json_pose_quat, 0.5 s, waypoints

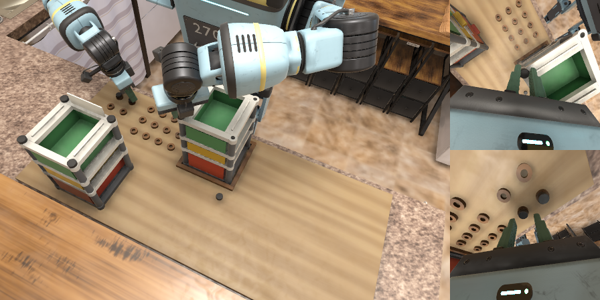R 305 -227 54, -18 10 -98, -48 -87 0, 36. L 433 53 253, -26 -23 -94, -71 70 2, 18. Base. Camera 851 343 845, -52 -21 -83, -44 90 5
{"right": {"position": [0.305, -0.227, 0.054], "rotation": [0.024, -0.963, 0.249, 0.100], "gripper": 0.036}, "left": {"position": [0.433, 0.053, 0.253], "rotation": [0.165, 0.384, -0.907, 0.057], "gripper": 0.018}, "base": [0.000, 0.000, 0.000]}

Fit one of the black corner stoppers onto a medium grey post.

{"right": {"position": [0.306, -0.226, 0.037]}, "left": {"position": [0.433, 0.053, 0.252], "gripper": 0.000}}
